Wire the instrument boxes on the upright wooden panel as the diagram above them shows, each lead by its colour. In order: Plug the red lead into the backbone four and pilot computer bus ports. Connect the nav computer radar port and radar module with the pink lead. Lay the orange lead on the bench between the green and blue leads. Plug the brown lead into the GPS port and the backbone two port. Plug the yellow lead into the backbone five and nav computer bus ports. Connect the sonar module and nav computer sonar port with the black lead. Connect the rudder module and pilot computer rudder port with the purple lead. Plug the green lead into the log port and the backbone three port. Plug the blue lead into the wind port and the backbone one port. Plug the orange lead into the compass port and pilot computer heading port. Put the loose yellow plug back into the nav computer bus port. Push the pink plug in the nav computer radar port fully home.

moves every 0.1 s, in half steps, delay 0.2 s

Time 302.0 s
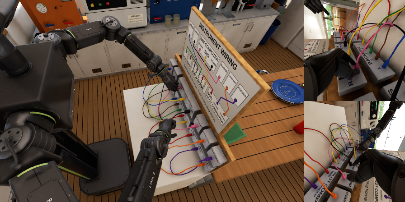C555 R523651313568572516477501597016t513519605i513560606m505536562r491534555l482533550e473590221 L536669389565574516477499597000t513469604i513449605m506463556r492466551l482467546e445603437

L509500506500500500500
L512500509i507533480m500499498r500499498l500499499
L514500510
L514500510
L513498507
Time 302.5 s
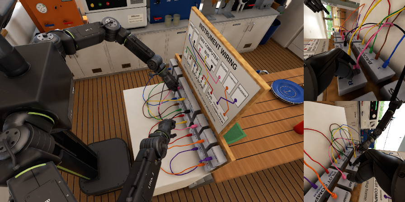C555 R523651313568572516477501597016t513519605i513560606m505536562r491534555l482533550e473590221 L537669390565575515478499597000t514469604i514449605m506462553r492466548l482466544e445604437

hold
L507500504
L501500502t501468481r499499499l500499499
L498498501e504486501
hold
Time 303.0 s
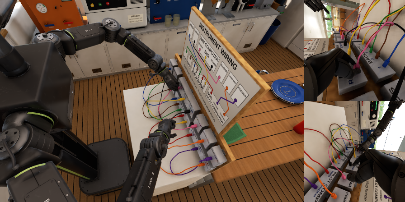C555 R523651313568572516477501597016t513519605i513560606m505536562r491534555l482533550e473590221 L537669390565575515478499597000t516469604i514449605m506462553r492465548l482466543e445605436

L500498502
hold
hold
hold
Lt500482493i503519493
Lt501500500i500501500
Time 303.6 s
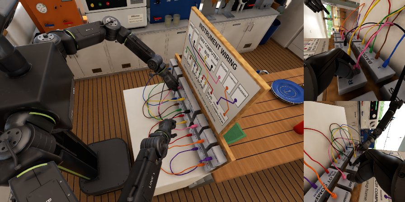C555 R523651313568572516477501597016t513519605i513560606m505536562r491534555l482533550e473590221 L537669390565574516477499597000t514469604i513449605m506462552r491465547l482465543e445603437

Lt500501500i500499500
Lt500501500i500499500
Lt499501499i500499499
Lt499502500i500498500
L496498499t499511500i500492500m500501504r500500502l500501503
Lt499510500i500491500m500500505r500501503
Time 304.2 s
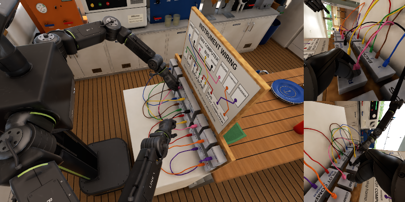C555 R524651313568572516477501597016t513519605i513560606m505536562r491534555l482533550e473590221 L537669390565574516477499597005t515472604i513446605m506462552r491465547l482465543e445603437

Lt499507500i500495500m500500506r500501506l501502505
Li500501500m500500505l500500503
L487496495i500502500m500500504l500500503
L469490491m499501503r500500502e485496513
L447478487
